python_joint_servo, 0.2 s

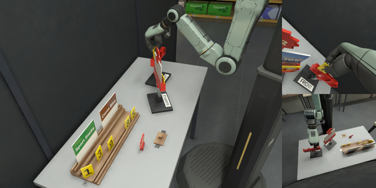R joints -15 -1 131 -5 -89 -17, 523 107 270, 15 -21 -97, 90 44 4, 0, tips 20 45 148, 32 63 150, 9 62 150, -14 51 67. Torso joints 734. Base. Camera -335 878 843, 63 -48 -62, -64 -77 -6
arm.servo_j([-0.268, -0.011, 2.283, -0.082, -1.548, -0.297])
arm.gripper.move(0.000)
arm.move_thumb(0.020, 0.045, 0.148)
arm.move_index(0.032, 0.063, 0.150)
arm.move_middle(0.009, 0.062, 0.150)
arm.move_ring(-0.014, 0.051, 0.067)
torso.move(0.734)
base.move(0.000, 0.000, 0.000)

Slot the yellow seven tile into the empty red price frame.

arm.servo_j([-0.268, -0.018, 2.272, -0.083, -1.529, -0.291])
arm.move_thumb(0.023, 0.065, 0.140)
arm.move_index(0.029, 0.053, 0.146)
arm.move_middle(0.007, 0.051, 0.144)
arm.move_ring(-0.014, 0.051, 0.068)
base.move(0.000, 0.000, 0.001)
